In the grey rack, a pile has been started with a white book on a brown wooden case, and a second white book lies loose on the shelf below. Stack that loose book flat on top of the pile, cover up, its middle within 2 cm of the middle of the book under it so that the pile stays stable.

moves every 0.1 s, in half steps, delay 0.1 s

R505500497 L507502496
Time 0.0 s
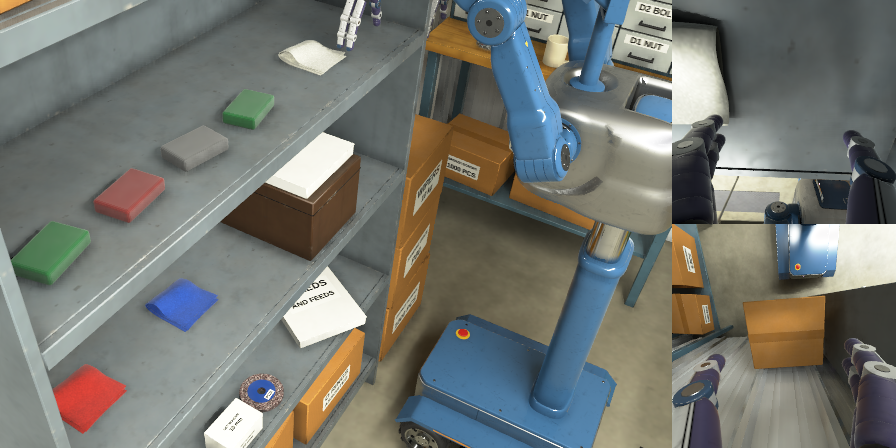C540 R582699715500600500450500414126t500425646i512574647m488574647e657631671 L525664618500600500550500586126t500575645i512426647m488426647e595634577

L506484490503500503500
L504464481506500509500
L504458462503504512500
L501466440496510509500
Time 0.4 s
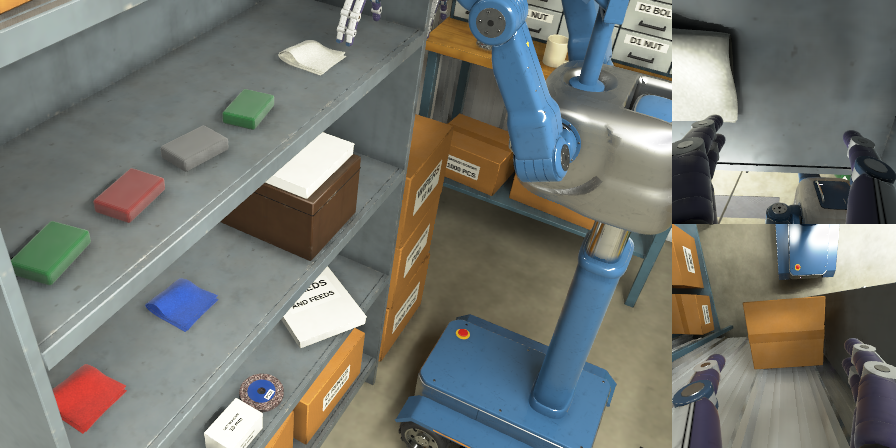C540 R582699715500600500450500414126t500425646i512574647m488574647e657631671 L524658615495600502551501586126t500575645i512426647m488426647e596633575

L498480420487520505500
L495496407480526502500
L493504397475528499500
L488504392475528497500
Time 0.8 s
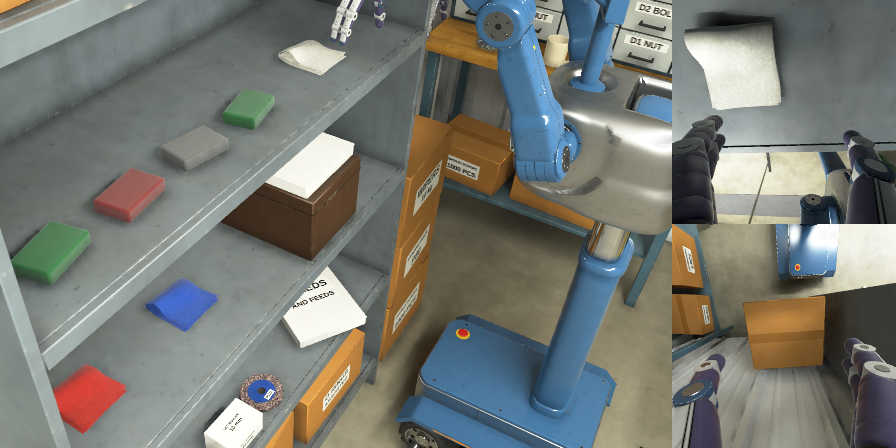C540 R582699715500600500450500414126t500425646i512574647m488574647e657631671 L522655599493599493563510577126t500575645i512426647m488426647e597632569

L481500389477528499500
L475500389479526499500
L468500392482520500500
L461500392484516502500
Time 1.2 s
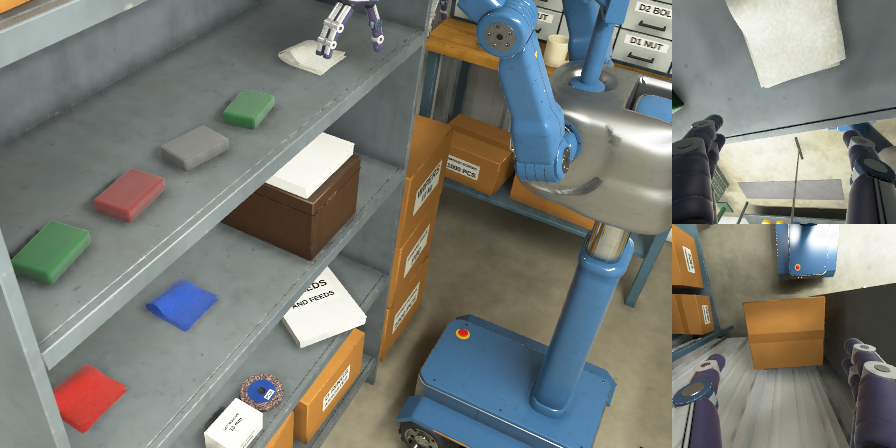C540 R582699715500600500450500414126t500425646i512574647m488574647e657631671 L517655576491597480577520561126t500575645i512426647m488426647e595631559

L460502394486512503500
L461502392486510503500
L469504390488506503500
L475506389490506502500
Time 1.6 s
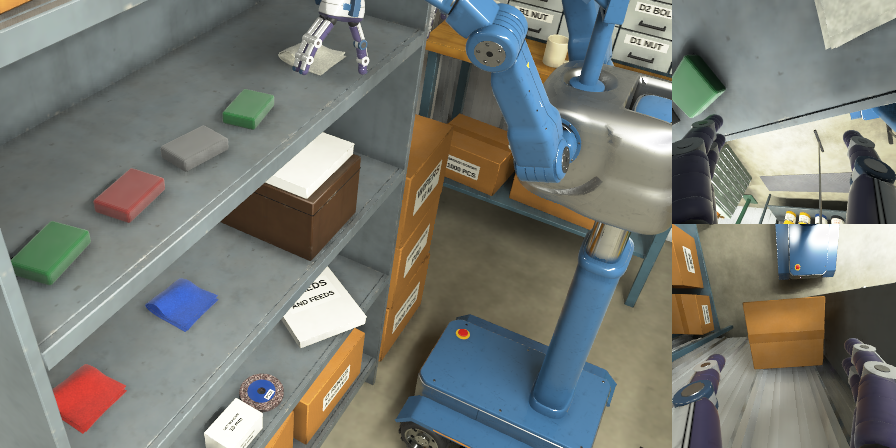C540 R582699715500600500450500414126t500425646i512574647m488574647e657631671 L506655551488595471582526551126t500575645i512426647m488426647e588635548

L480508386492506500500
L487512386
L493520387495502497500
L501526387497502497500
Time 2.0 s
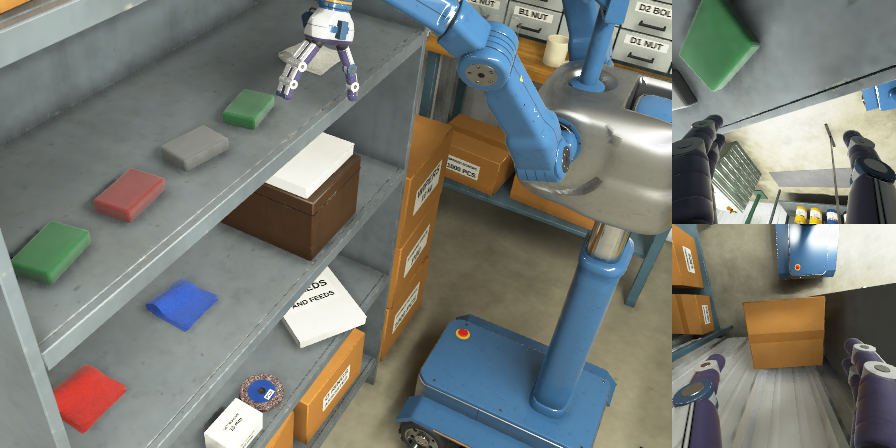C540 R582699715500600500450500414126t500425646i512574647m488574647e657631671 L501657530487594469584527548126t500575645i512426647m488426647e584639541

L506534390499502494500
L510542391500500492500
L514552398502500489500
L519564403504500489500
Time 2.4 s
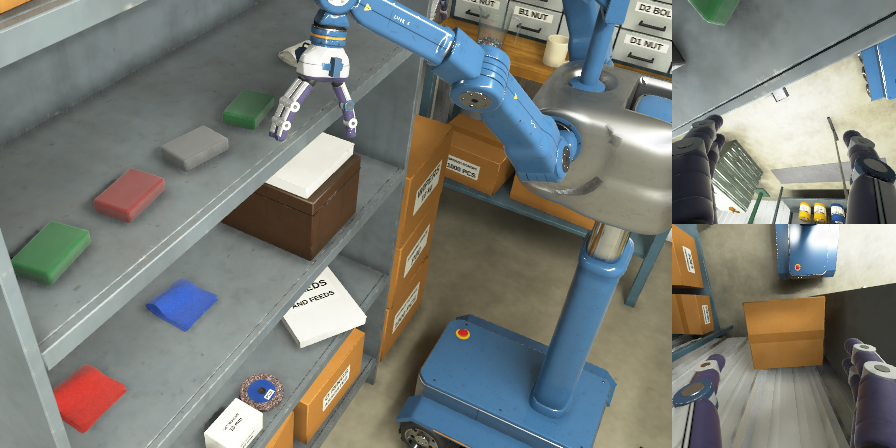C540 R582699715500600500450500414126t500425646i512574647m488574647e657631671 L500664507492595470586522546126t500575645i512426647m488426647e580646531

L521574411506500488500
L523580421507500486500
L525590431509502484500
L524598441508502482500
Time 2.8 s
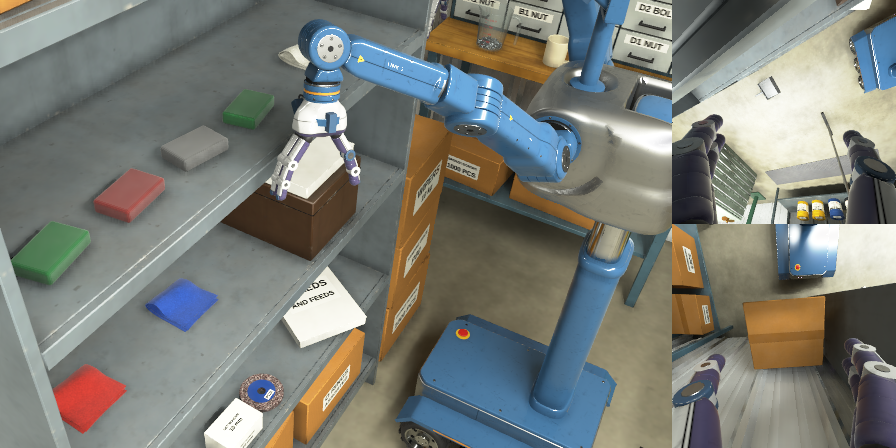C540 R582699715500600500450500414126t500425646i512574647m488574647e657631671 L502679489501597475588511547126t500575645i512426647m488426647e577654521

L522602454508502482500
L523606464509502484500
L524610472509502484500
L526610478508502482500
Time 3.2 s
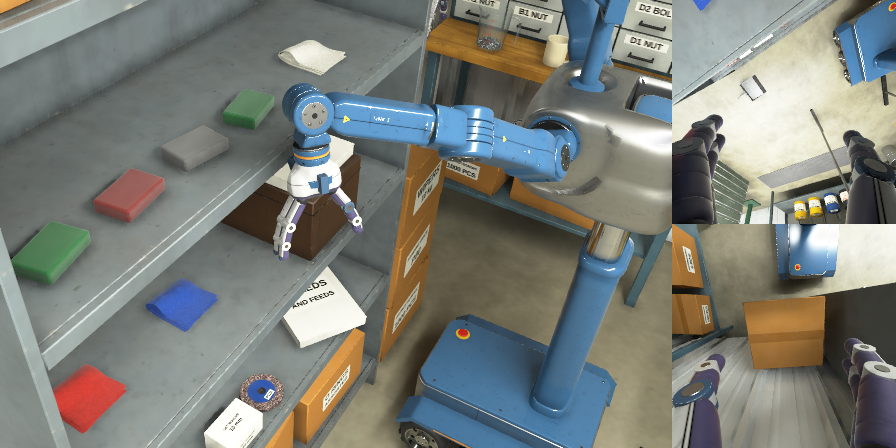C540 R582699715500600500450500414126t500425646i512574647m488574647e657631671 L504704478515597482589494545126t500575645i512426647m488426647e574667512

L526614486508502482500
L525610494507502484500
L526610498507502484500
L531610501507502484500
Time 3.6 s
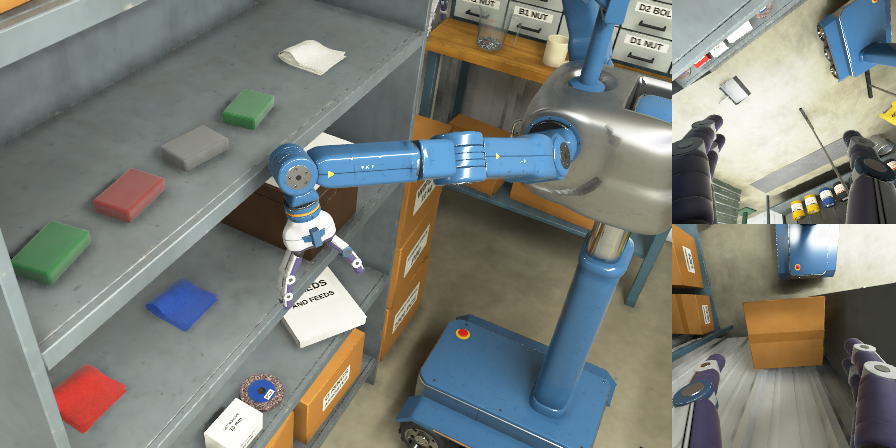C540 R582699715500600500450500414126t500425646i512574647m488574647e657631671 L507728476528595487588480542126t500575645i512426647m488426647e570677509

L534608507507502486500
L537604510505502487500
L540604514505502487500
L541602517505504487500
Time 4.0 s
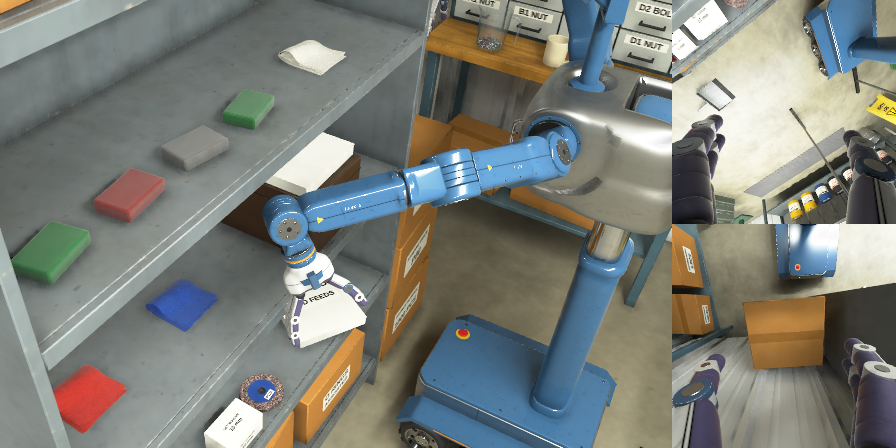C540 R582699715500600500450500414126t500425646i512574647m488574647e657631671 L510749477537592490586470540126t500575645i512426647m488426647e569684507

L544602521506504488500
L544596523504504489500
L549596526504504489500
L552594529504504491500
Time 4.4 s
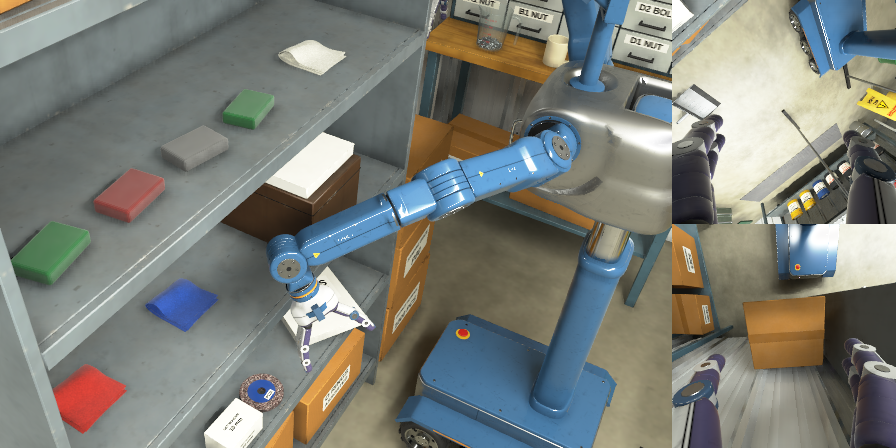C540 R582699715500600500450500414126t500425646i512574647m488574647e657631671 L517772482546588491584460536126t500575645i512426647m488426647e566691507

L554592531502504491500
L555590533502504491500
L550576532503504493500
L541554526502504498500
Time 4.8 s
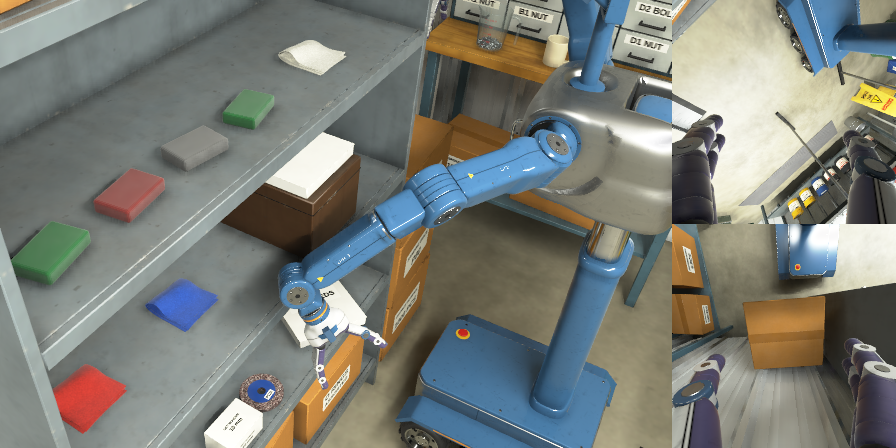C540 R582699715500600500450500414126t500425646i512574647m488574647e657631671 L526793489553585491582452532126t500575645i512426647m488426647e563697510

L528528514502502500500
hold
L512492497
hold
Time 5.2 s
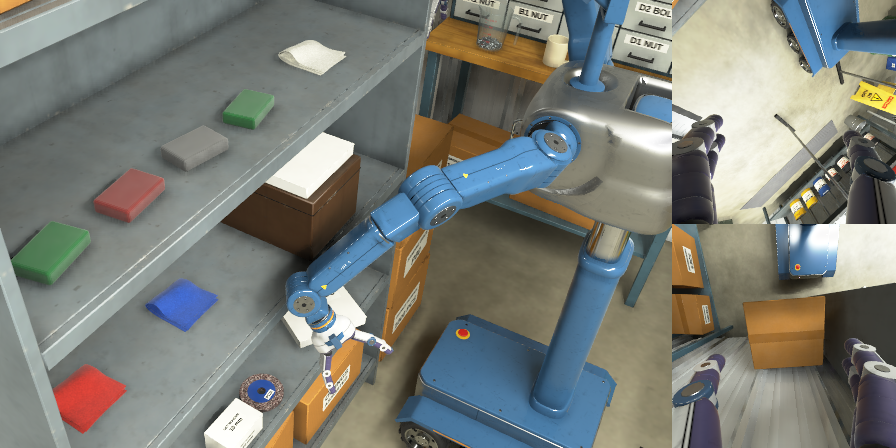C540 R582699715500600500450500414126t500425646i512574647m488574647e657631671 L529800492553584491582451530126t500575645i512426647m488426647e562699512

L510490498
L515502503498500498500
L525520511499502496500
L538544524499504496500
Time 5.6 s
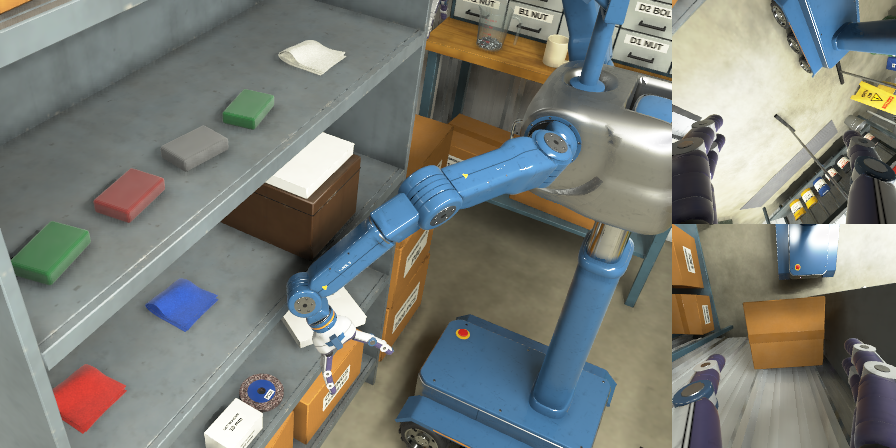C540 R582699715500600500450500414126t500425646i512574647m488574647e657631671 L530802493554584491582451530126t500575645i512426647m488426647e562699512

L549564536501504496500
L555572543501506494500
L558574547499506494500
L558576550499506496500
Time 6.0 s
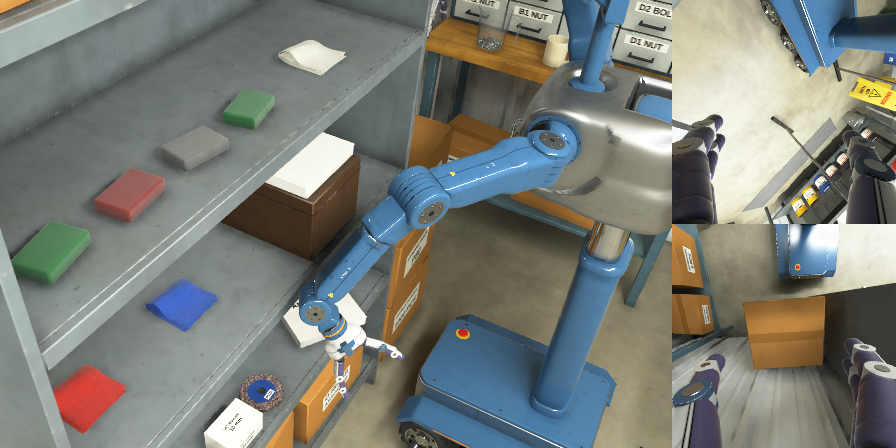C540 R582699715500600500450500414126t500425646i512574647m488574647e657631671 L539817501557581488580447526126t500575645i512426647m488426647e558704518

L557574553502508498500
L556572557502508498500
L552568560500508498500
L551568564500508498500
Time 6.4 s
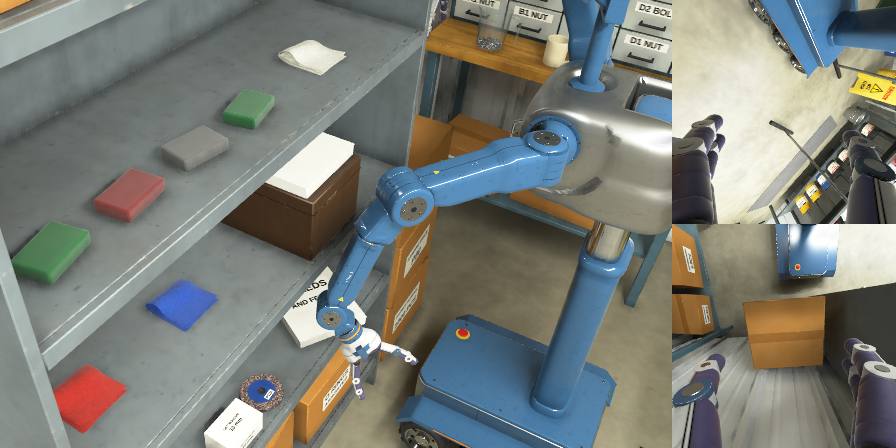C540 R582699715500600500450500414126t500425646i512574647m488574647e657631671 L550834513559579485580444522126t500575645i512426647m488426647e552713530

L550568569500508500500
L550564569500508502500
L551562571500510502500
L549558571500510502500
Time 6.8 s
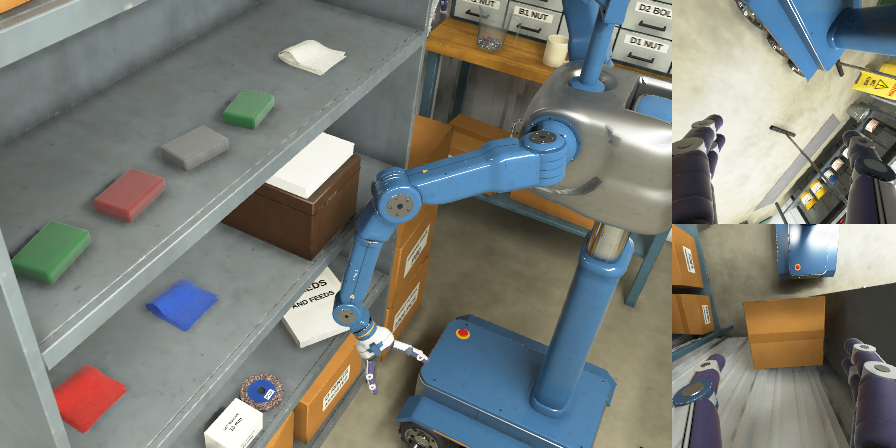C540 R582699715500600500450500414126t500425646i512574647m488574647e657631671 L560849528559578480581444517126t500575645i512426647m488426647e550724547

L550560575500510502500
L548558577501510504500
L546556576503510505500
L549554579504510507500
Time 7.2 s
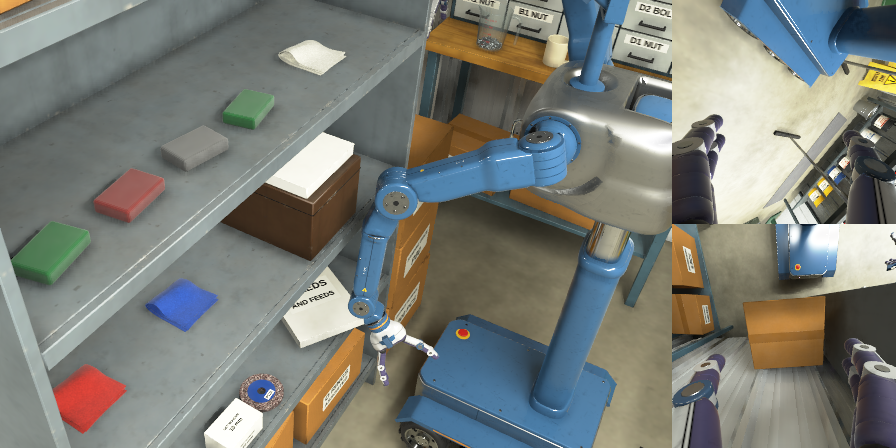C540 R582699715500600500450500414126t500425646i512574647m488574647e657631671 L570862545556579475583444510126t500575645i512426647m488426647e553735563

L547550582504510507500
L546546586506510509500
L544542588509510512500
L539534590512510518500
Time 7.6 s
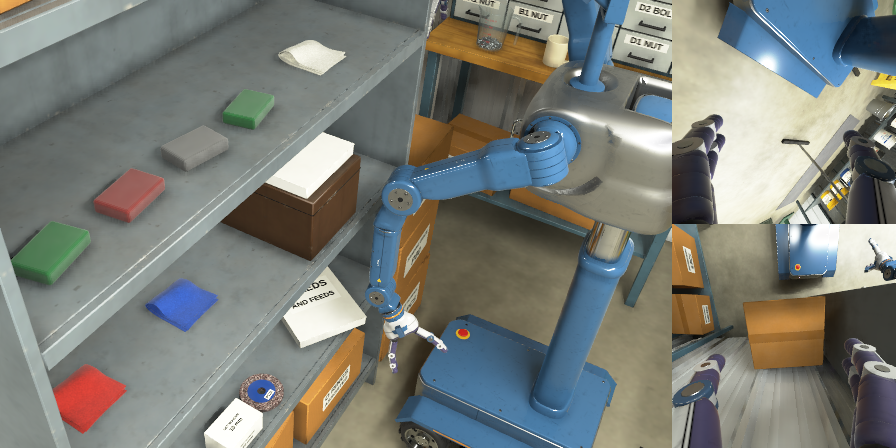C540 R582699715500600500450500414126t500425646i512574647m488574647e657631671 L580874563550583473586449502126t500575645i512426647m488426647e560744578

L530524590517512521500
L517512576520512524500
L502498553521510528500
L487486532522508532500
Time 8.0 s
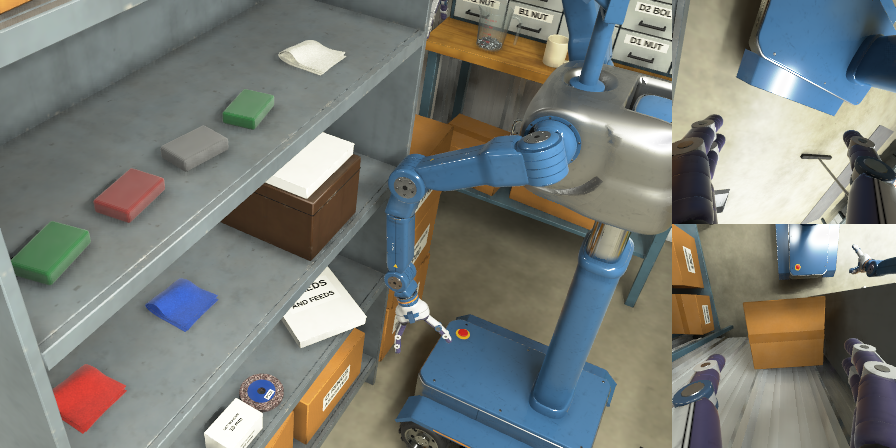C540 R582699715500600500450500414126t500425646i512574647m488574647e657631671 L584879582531593481593467487126t500575645i512426647m488426647e566743593

L480476521522506532500
L477468517522506532500
L477462515520506532500
L479458515520508532500
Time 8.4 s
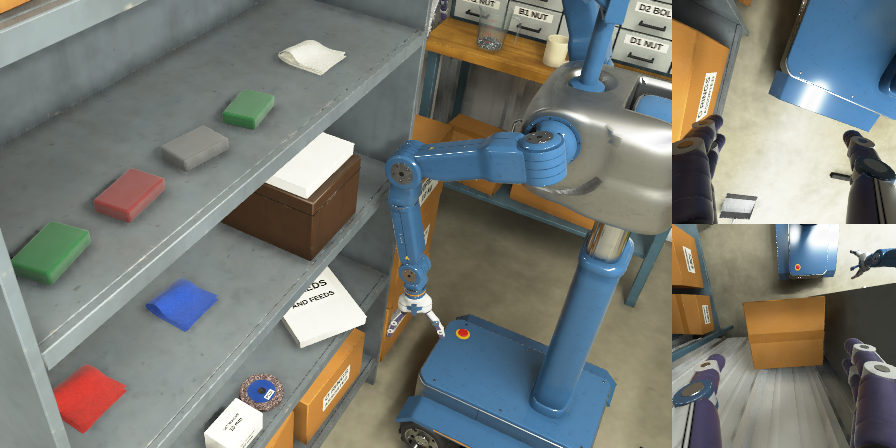C540 R582699715500600500450500414126t500425646i512574647m488574647e657631671 L579874586510599494597489480126t500575645i512426647m488426647e564737595

L476454512520508532500
L475450508522506532500
L474446504521506530500
L472442502523506530500
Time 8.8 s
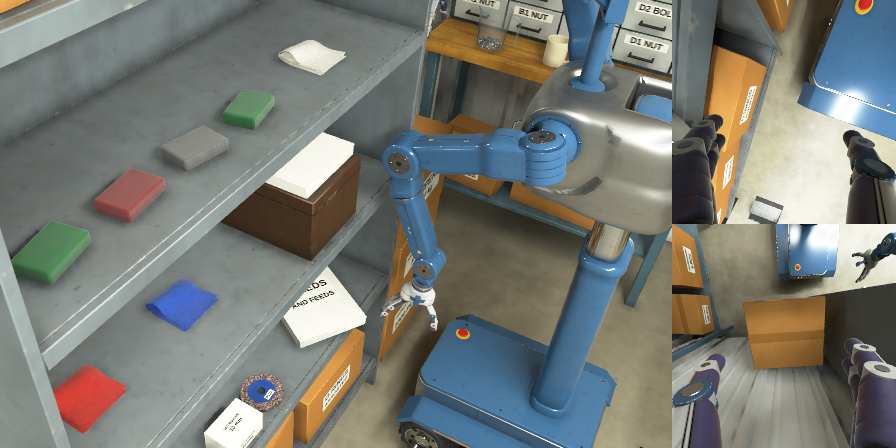C540 R582699715500600500450500414126t500425646i512574647m488574647e657631671 L573864589487599509596515475126t500575645i512426647m488426647e561730596

L472442502523506530500
L472440502525506529500
L474440504525506529500
L474438504525506531500
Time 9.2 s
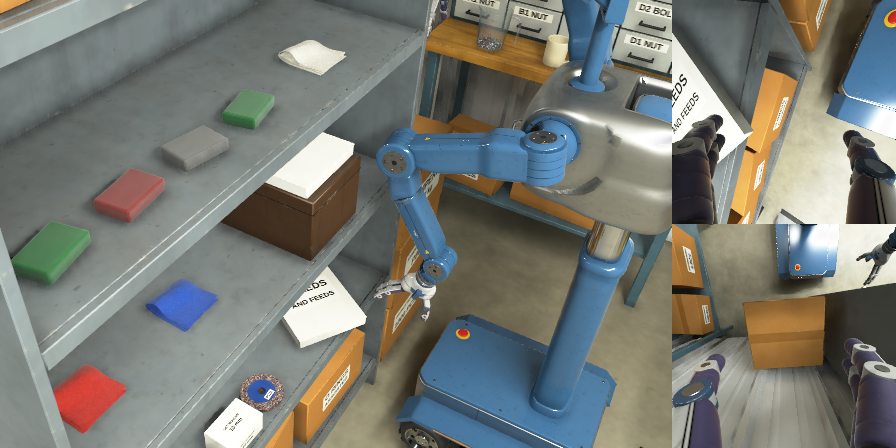C540 R582699715500600500450500414126t500425646i512574647m488574647e657631671 L566851590467591526589539476126t500575645i512426647m488426647e557725590

L476438501524504532500
L480442500521504528500
L484454500517504521500
L491474498511502512500
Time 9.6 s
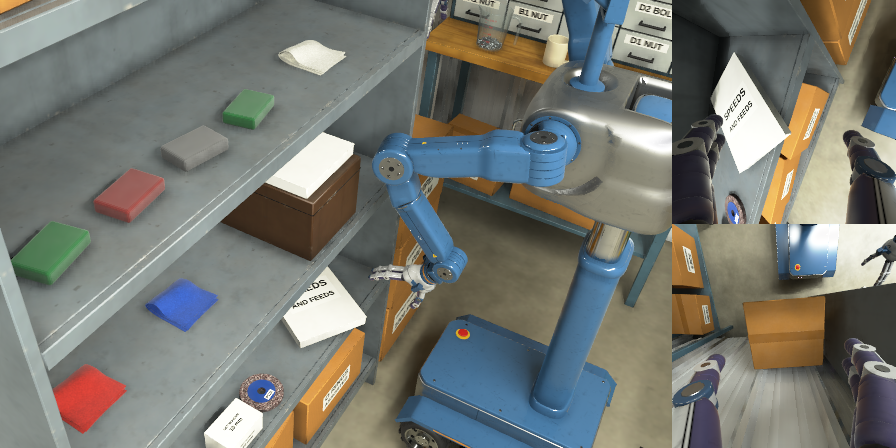C540 R582699715500600500450500414126t500425646i512574647m488574647e657631671 L561838591451577540578559481126t500575645i512426647m488426647e553724581

L498488498
hold
hold
hold
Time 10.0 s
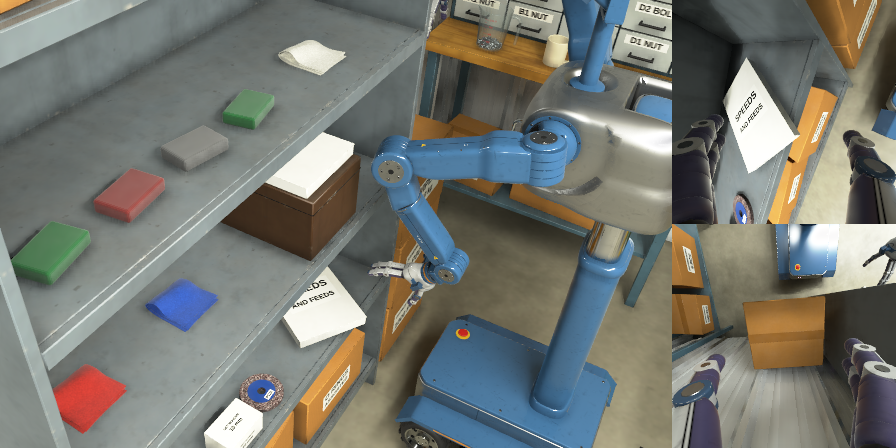C540 R582699715500600500450500414126t500425646i512574647m488574647e657631671 L559835592449574543576563482126t500575645i512426647m488426647e552724578

hold
hold
L503500497
hold
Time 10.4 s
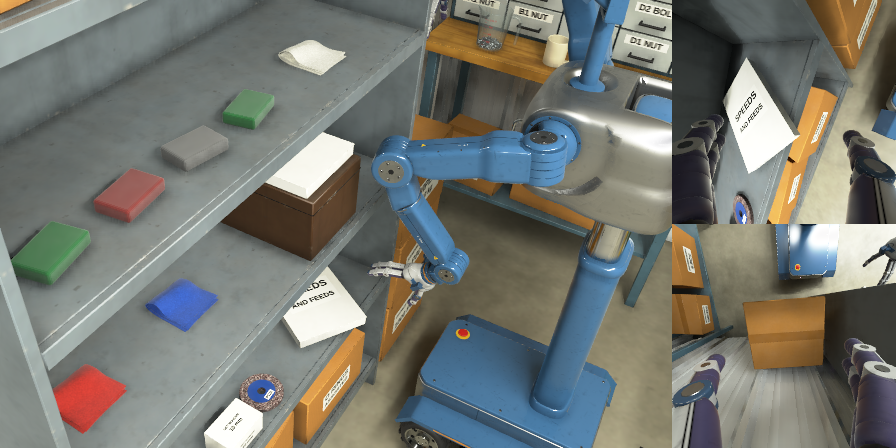C540 R582699715500600500450500414126t500425646i512574647m488574647e657631671 L559835592449574543576563482126t500575645i512426647m488426647e552724578

L503500497
hold
hold
hold
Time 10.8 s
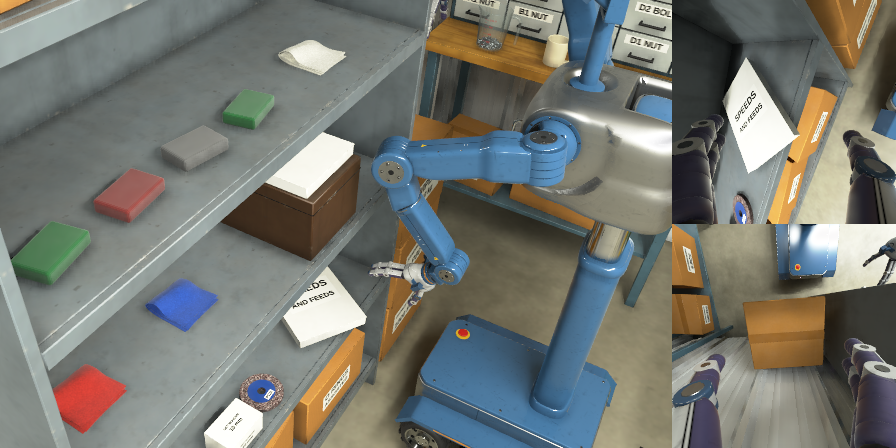C540 R582699715500600500450500414126t500425646i512574647m488574647e657631671 L560835591449574543576563482126t500575645i512426647m488426647e552724578

R504508499e457534526 L504508499e500502510
R504522499e457548526 L504522499e500516510
R503536497e457562526 L503536497e502530510
R503546497e456566524 L502548498e503540512
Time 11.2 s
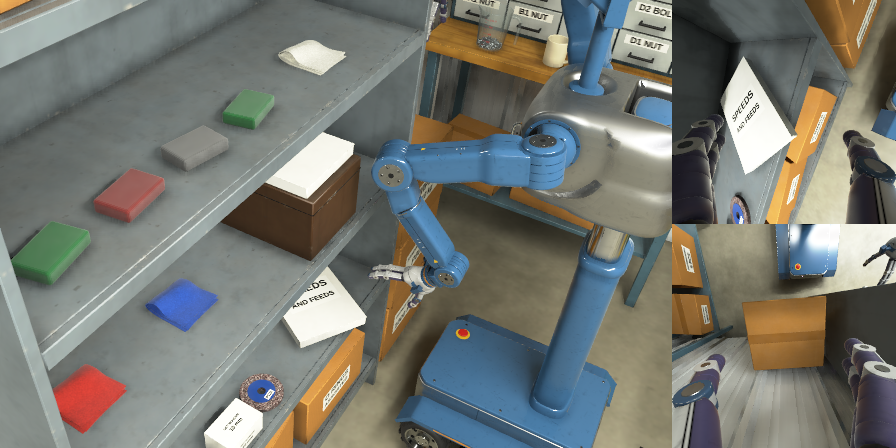C540 R582703715500600500450500414126t500425646i512574647m488574647e657635671 L560840591449574543576563482126t500575645i512426647m488426647e553729578

R503546497e456566524 L502548500e503540512
R503544497e457566526 L502544500e503538512
R503542497e458566524 L502542498e502536510
R504538499e458564524 L502538498e500534508
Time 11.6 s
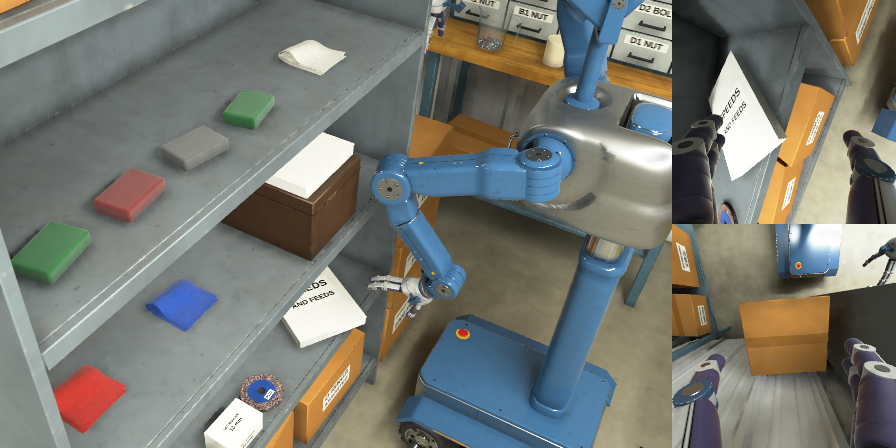C540 R582713715500600500450500414126t500425646i512574647m488574647e656642671 L560849591449574543576563482126t500575645i512426647m488426647e553736579

R504534499e460564523 L502536498e500530508
R503536497e460566523 L502538500e500534508
R503538497e460566523 L502540500e500534508
R503540497e460566523 L502538500e500534510
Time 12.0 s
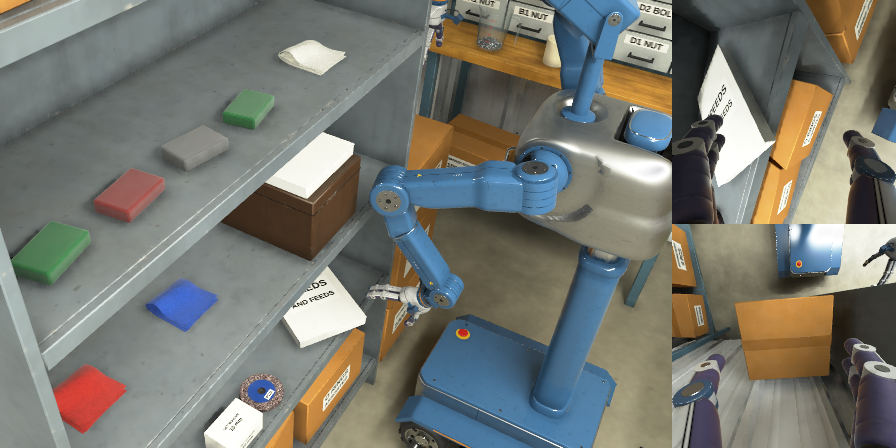C540 R582721715500600500450500414126t500425646i512574647m488574647e656651672 L560858591449574543576563482126t500575645i512426647m488426647e553745579

R504532499e460564523 L502532498e499528506
R506520499e460558523 L503520497e497518505
hold
hold
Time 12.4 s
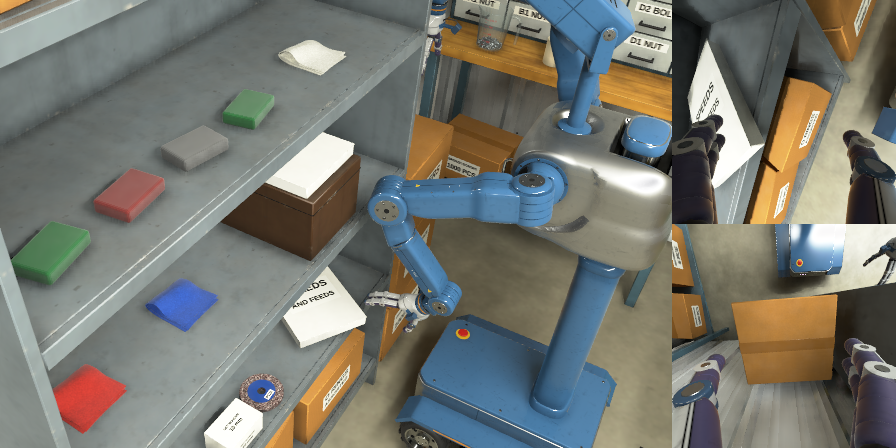C540 R582727715500600500450500414126t500425646i512574647m488574647e656659672 L560864591448574543576563482126t500575645i512426647m488426647e552752578

R503498497
hold
hold
L488484503504500507500
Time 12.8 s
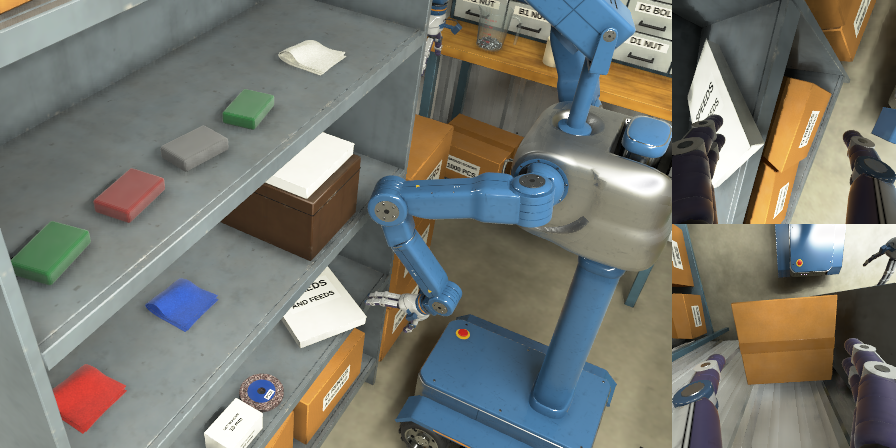C540 R582727715500600500450500414126t500425646i512574647m488574647e656660672 L560863591449574543576563482126t500575645i512426647m488426647e552752578

L471466509510502516500
L456446514515502523500
L444434517519504529500
R503498497 L439428520520504532500
